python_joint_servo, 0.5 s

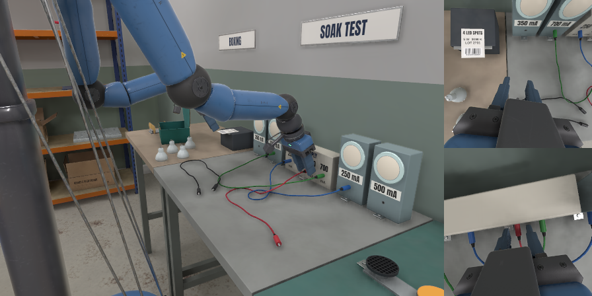R joints -10 22 60 -6 -57 13, 647 -132 48, 42 -1 -91, -2 -100 0, 34. L joints 5 -7 111 9 -76 -18, 496 219 134, 47 -11 -87, -22 -97 0, 35. Torso joints 770. Base. Camera 12 -802 392, 43 85 -29, 89 -46 -2
right.servo_j([-0.179, 0.387, 1.042, -0.101, -1.001, 0.230])
right.gripper.move(0.034)
left.servo_j([0.088, -0.116, 1.929, 0.155, -1.330, -0.314])
left.gripper.move(0.035)
torso.move(0.770)
base.move(0.000, 0.000, 0.000)

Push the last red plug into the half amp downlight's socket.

right.servo_j([-0.194, 0.315, 1.235, -0.146, -1.136, 0.343])
